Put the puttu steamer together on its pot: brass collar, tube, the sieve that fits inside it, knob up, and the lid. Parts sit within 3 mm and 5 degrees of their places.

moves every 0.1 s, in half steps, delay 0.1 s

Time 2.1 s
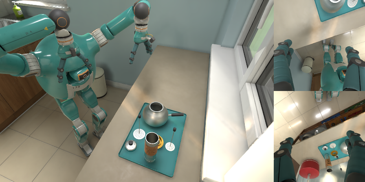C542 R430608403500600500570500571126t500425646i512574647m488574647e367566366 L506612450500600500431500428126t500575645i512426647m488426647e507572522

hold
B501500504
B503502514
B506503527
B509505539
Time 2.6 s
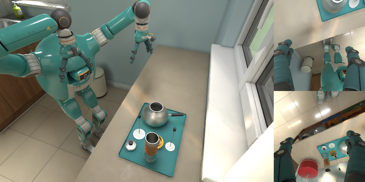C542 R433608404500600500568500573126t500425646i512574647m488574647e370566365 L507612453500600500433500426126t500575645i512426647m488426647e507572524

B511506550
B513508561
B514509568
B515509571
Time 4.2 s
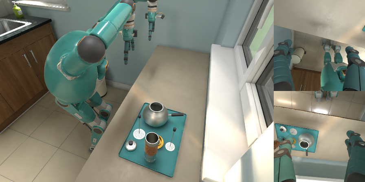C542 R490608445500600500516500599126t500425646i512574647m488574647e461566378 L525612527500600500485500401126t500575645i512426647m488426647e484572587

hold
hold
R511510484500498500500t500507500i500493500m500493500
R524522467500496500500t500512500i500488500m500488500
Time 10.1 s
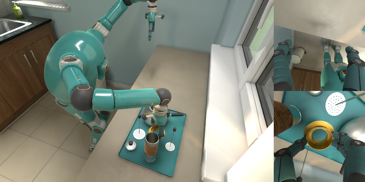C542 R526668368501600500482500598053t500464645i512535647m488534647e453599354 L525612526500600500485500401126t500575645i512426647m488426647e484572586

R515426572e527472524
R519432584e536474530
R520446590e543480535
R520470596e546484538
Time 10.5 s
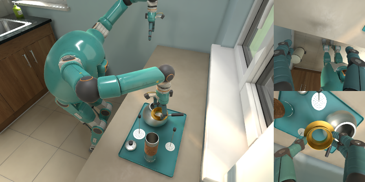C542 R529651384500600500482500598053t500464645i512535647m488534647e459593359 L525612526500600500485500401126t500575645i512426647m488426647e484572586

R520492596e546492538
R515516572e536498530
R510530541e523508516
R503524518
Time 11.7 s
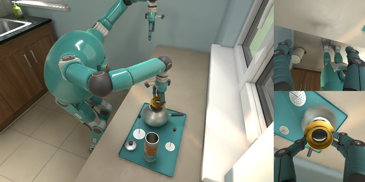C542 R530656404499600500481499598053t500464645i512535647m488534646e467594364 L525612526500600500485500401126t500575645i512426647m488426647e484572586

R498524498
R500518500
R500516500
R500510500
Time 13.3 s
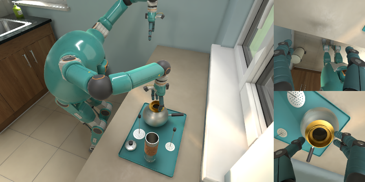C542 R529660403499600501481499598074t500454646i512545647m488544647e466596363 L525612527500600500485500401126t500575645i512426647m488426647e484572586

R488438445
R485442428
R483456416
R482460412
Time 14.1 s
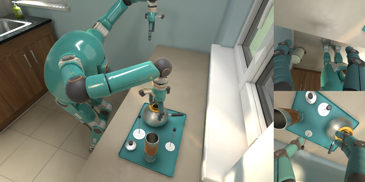C542 R522639370500600501481499598077t500452646i512547647m488547646e451591355 L525612527500600500485500401126t500575645i512426647m488426647e484572586

R483484406e476500490
R483502408e480508489
R486518413e484512491
R491532441e489508494
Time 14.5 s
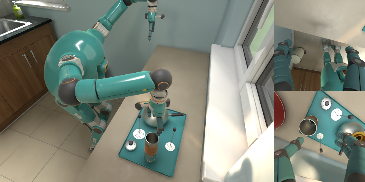C542 R518638350499600501481499598077t500452646i512547647m488547646e445592352 L525612527500600500485500401126t500575645i512426647m488426647e484572586

R496534466e491508496
R499520486498500498500
hold
hold
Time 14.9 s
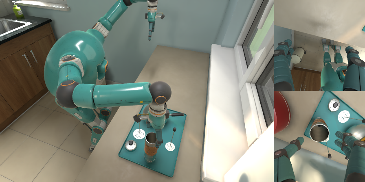C542 R517643343500600500481500598077t500452646i512547647m488547646e444593351 L525612527500600500485500401126t500575645i512426647m488426647e484572586

R500500502
R500502502t500505500i500496500m500496500
R498510500i500495500m500495500
R494518501m500495500
R494522501t500501500i500499500m500499500
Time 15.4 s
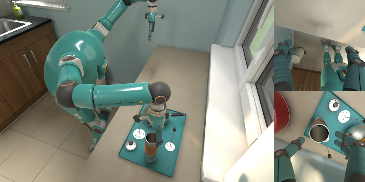C542 R517644343500600500481500598071t500456646i512544647m488544646e443594351 L525612527500600500485500401126t500575645i512426647m488426647e484572586

R496524499t500505500i500496500m500496500
R498524498t500502500i500498500m500498500
R500524500t500506500i500495500m500495500
R500524500500500498500t500499500i500499500m500500501
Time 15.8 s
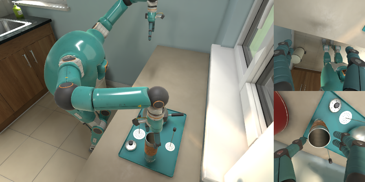C542 R516649343500600500481500598064t500459646i512541647m488541647e442595350 L525612527500600500485500401126t500575645i512426647m488426647e484572586

R500522500m500501500
R500512500i500501500
hold
hold
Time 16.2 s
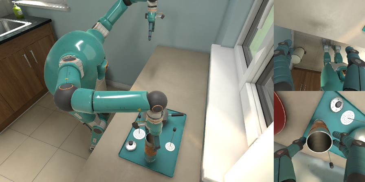C542 R516653343501600500481500598064t500459646i512540647m488540647e441596350 L525612527500600500485500401126t500575645i512426647m488426647e484572586

Rt500504500i500496500m500496500
Rt500505500i500495500m500495500
Rt500505500i500495500m500495500
Rt500505500i500495500m500495500
Rt500505500i500495500m500495500
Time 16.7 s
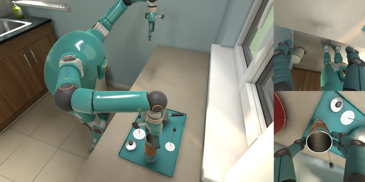C542 R516653343501600500481500598055t500463646i512535647m488536647e441596350 L525612527500600500485500401126t500575645i512426647m488426647e484572586

Rt500501500i500495500m500495500
Ri500500499m500495500
Rm500495500
Rt500504499i500498499m500499499
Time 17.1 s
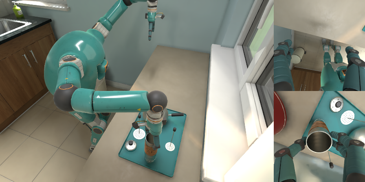C542 R516653343501600500481500598052t500464646i512534647m488532647e441596350 L525612527500600500485500401126t500575645i512426647m488426647e484572586

Rt500508498i500494499m500496499
Rt500513497i500491499m500493498
Ri500491499m500492499
R500498500i500491499
R500480502t500511498m500492499
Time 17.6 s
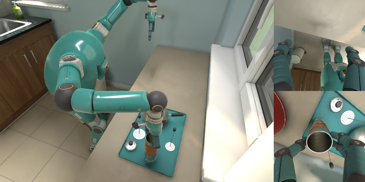C542 R516653343501600500481500598049t500466645i512533646m488531646e441596350 L525612527500600500485500401126t500575645i512426647m488426647e484572586

R501458508
R507436529
R512422553
R517422570
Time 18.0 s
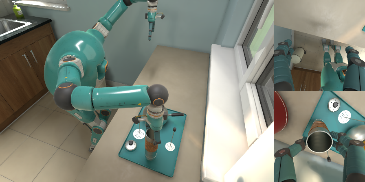C542 R517645346501600500481500598049t500466645i512533646m488531647e442594350 L525612526500600500485500401126t500575645i512426647m488426647e484572586

R518426578e530472521
R519430582498500502500e535470526
R519432584e538470530
R522436585e541472533
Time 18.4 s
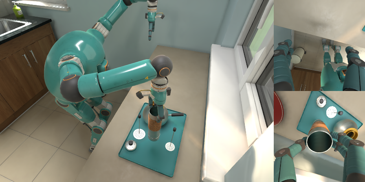C542 R521629362501600499481501598049t500466645i512533646m488531647e448588355 L525612526500600500485500401126t500575645i512426647m488426647e484572586

R522438587e541470537
R522442587e542472541
R523446591e545470547
R524464595e545476549
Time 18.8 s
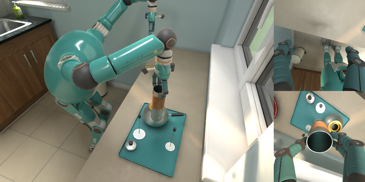C542 R526615382500600499481501598049t500466645i512533646m488531647e458582363 L525612526500600500485500401126t500575645i512426647m488426647e484572586

R525480593e543482547
R520508576e532494533
R513524550
R506526523
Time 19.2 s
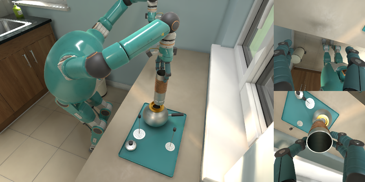C542 R531611401500600499481501598049t500466645i512533647m488531647e467578373 L525612527500600500485500401126t500575645i512426647m488426647e484572586

R501516508
R500508502
hold
hold
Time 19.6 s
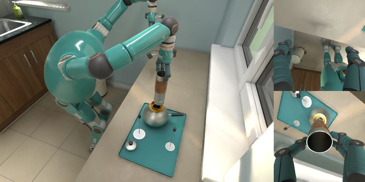C542 R531615405500600499481501598049t500466645i512533647m488531647e468579373 L525612526500600500485500401126t500575645i512426647m488426647e484572586

R488514502
R480528502
R486528501
R494524501
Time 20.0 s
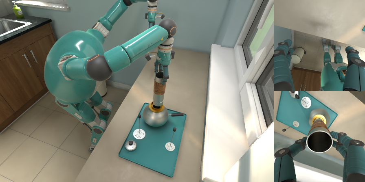C542 R529618405500600499481501598049t500466645i512533647m488531647e466581371 L525612527500600500485500401126t500575645i512426647m488426647e484572586

R500522500500500502500
R502518498502500502500
R501518496502500502500
R501518496502500502500
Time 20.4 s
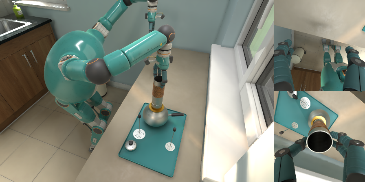C542 R529623405500600500481500598049t500466645i512533647m488531647e466583369 L525612527500600500485500401126t500575645i512426647m488426647e484572586

Ri500490498
R500502500
hold
hold
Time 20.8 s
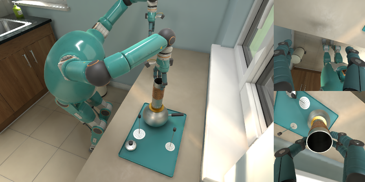C542 R529626404499600501481499598049t500466645i512533646m488531647e466584368 L525612527500600500485500401126t500575645i512426647m488426647e484572586

Rt500508499i500493499m500494499
R500500500t500503500i500497500m500498500
Rt500499500i500501500m500501500
R500498500t500498500i500502500m500502500
Rt500497500i500503500m500504500
R500494500t500496500i500504500m500504500
R500476500t500496500i500505500m500506500
R502456498e500480512
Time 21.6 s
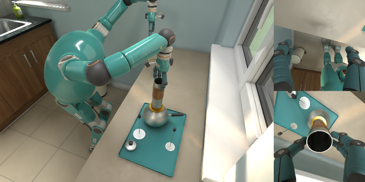C542 R529625404499600501481499598056t500462645i512536647m488535647e466584368 L525612527500600500485500401126t500575645i512426647m488426647e484572586

R508440478i500502500e499476514
R514438455e501480514
R522460431e504492509
R529488413e502506502
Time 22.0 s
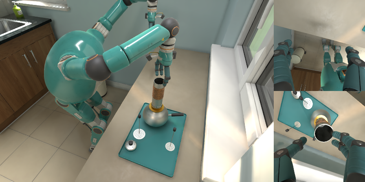C542 R531613399499600501481499598062t500460645i512539647m488539647e466580371 L525612527500600500485500401126t500575645i512426647m488426647e484572586

R532518407500500498500e503516493
R531540413e504522491
R526558422
R524568431498500498500
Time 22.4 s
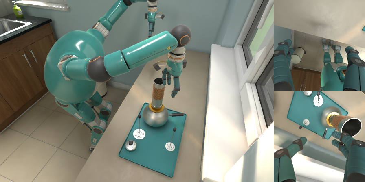C542 R537616380499600501481499598062t500460645i512539647m488539647e468582371 L525612526500600500485500401126t500575645i512426647m488426647e484572586

R523574435
R521580439
R521582447498500498500
R518580454
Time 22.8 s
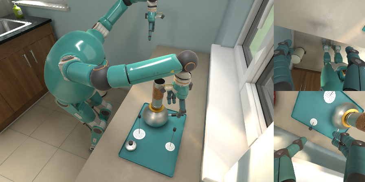C542 R542632365500600501481499598062t500460645i512539647m488539647e470591368 L525612527500600500485500401126t500575645i512426647m488426647e484572586

R512568467e507526495
R507550482e501516496
R503526493
hold
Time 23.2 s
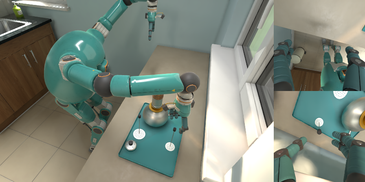C542 R545647358500600500481500598062t500460645i512539647m488539647e471597367 L525612526501600500485500401126t500575645i512426647m488426647e484572586

R500498500
hold
hold
hold
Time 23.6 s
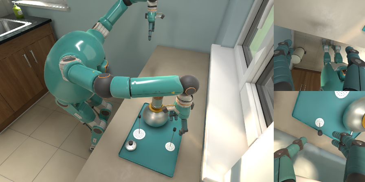C542 R545648358500600499481501598062t500460645i512539647m488539647e471597367 L525612527500600500485500401126t500575645i512426647m488426647e484572586

R498506498t500508500i500492500m500492500
R496512499t500512500i500488500m500488500
R496514499t500512500i500488500m500488500
R498514498t500512500i500488500m500488500
R500516500
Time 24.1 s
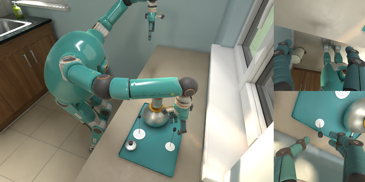C542 R544650357500600499481501598042t500470645i512530647m488529647e470598366 L525612527500600500485500401126t500575645i512426647m488426647e485572586

R500516500t500504499i500497499m500496499
R500516498t500503500i500497500m500497500
R500514498500502498500t500502500i500498500m500498500
R500508500t500506499i500495499m500495499
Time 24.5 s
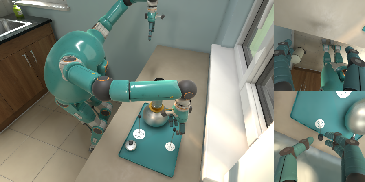C542 R544654357500600499481501598027t500478645i512522646m488522646e470600365 L525612527500600500485500401126t500575645i512426647m488426647e485572586

R498502500500500500500t500501500i500499500m500499500
Rt500504499i500497499m500496499
R500500500t500500501i500499501m500499501
Rt500502500i500499500m500498500
Rt500503501i500496501m500496501
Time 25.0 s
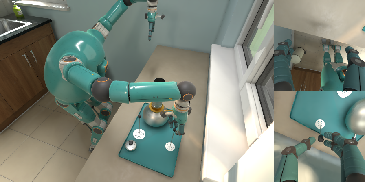C542 R544655357501600499482501598019t500482645i512519646m488518646e469600364 L525612527500600500485500401126t500575645i512426647m488426647e484572586

Rt500504500m500495500
Rt500504500i500495500m500495500
Rt500505500i500494500m500494500
Rt500504500i500494500m500495500
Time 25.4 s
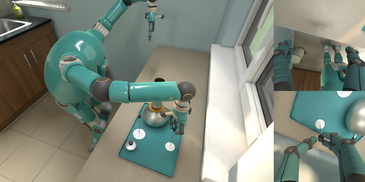C542 R544655357501600499482501598010t500486645i512514647m488513647e469600364 L525612527500600500485500401126t500575645i512426647m488426647e484572586

Rt500504500i500495500m500495500
Rt500499500i500499500m500494500
Rt500502499i500497499m500498499
Rt500506498i500495498m500497498
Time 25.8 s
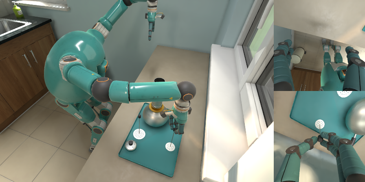C542 R544655357501600499482501598005t500487646i512511647m488508647e469600364 L525612527500600500485500401126t500575645i512426647m488426647e484572586

R500498500t500505498i500496498m500499498
R500486500t500505498
R500470502
R499450504m500498500
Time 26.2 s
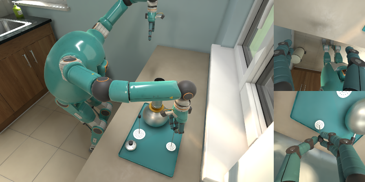C542 R544653357501600499482501598004t500489645i512511647m488509646e469600364 L525612526500600500485500401126t500575645i512426647m488426647e485572586

R496434509i500495499
R493416516500500498500e492460510
R492404522499500496500i500495498m500497499e490452512
R488400525499500494500
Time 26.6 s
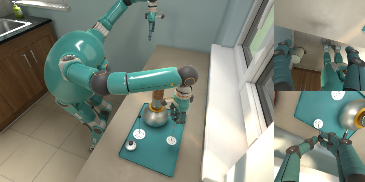C542 R543636360502600499482501598004t500489645i512511647m488509647e469594366 L525612526501600500485500401126t500575645i512426647m488426647e484572586

R487402527499500494500
R487400529499500494500
R487402531499500494500t500505498i500495498
R486404533497500494500i500494498
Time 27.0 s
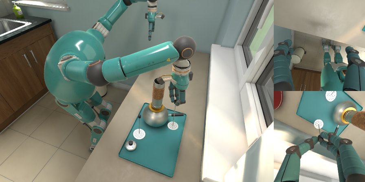C542 R540614366507600498482503598003t500489645i512511647m488508647e467584369 L525612526500600500485500401126t500575645i512426647m488426647e484572586

R486404535499500496500e500452535
R485406539499500496500
R482406544499500494500
R478412549499500494500e490450536
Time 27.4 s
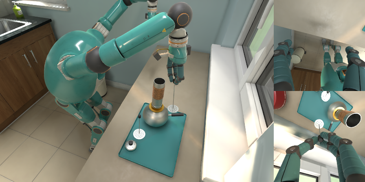C542 R537593374511599497482505598003t500489645i512511647m488508647e466574375 L525612527500600500485500401126t500575645i512426647m488426647e484572586

R476418557499498494500e483442538
R472430568497500494500e475448531
R469444577499500494500e473458521
R468466581e476472511
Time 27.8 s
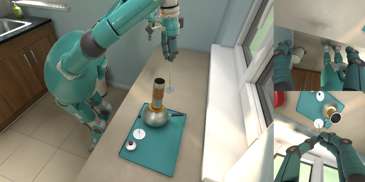C542 R531576388516599496482507598003t500489645i512511647m488508647e463563383 L525612527500600500485500401126t500575645i512426647m488426647e484572586

R470484579500500498500e482482501
R475502564e487492494
R482514544
R492518522
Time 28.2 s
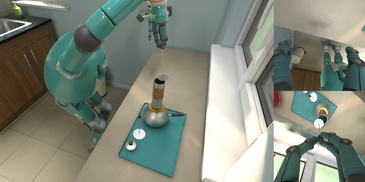C542 R525574403518598495482508598003t500489645i512511647m488508647e458559384 L525612527500600500485500401126t500575645i512426647m488426647e484572586

R499514506
R500514500
R500512500
R500506500
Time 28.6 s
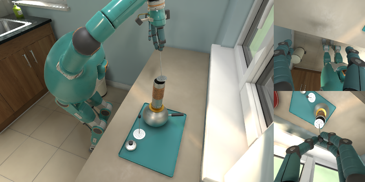C542 R525577405517598496482507598003t500489645i512511647m488508647e457560381 L525612527500600500485500401126t500575645i512426647m488426647e484572586

hold
hold
R500502500
R498506502
